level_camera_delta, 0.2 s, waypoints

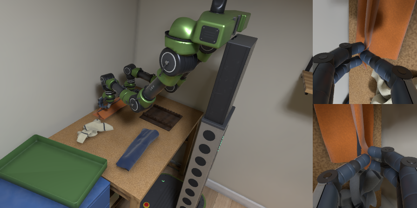R -159 847 1465, -43 87 24, -76 -49 43, 0, tips 0 -1 143, 12 13 145, -12 12 145. L -280 846 1258, -42 87 25, 76 49 -44, 0, tips 0 1 144, 12 -9 147, -12 -10 145. Base. Camera 939, 7 52 85, 99 -13 0

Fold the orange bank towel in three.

R500500500t500518488i500485494m500485494 L501500500500500500500t500481488i500520491m500514494 B500500500
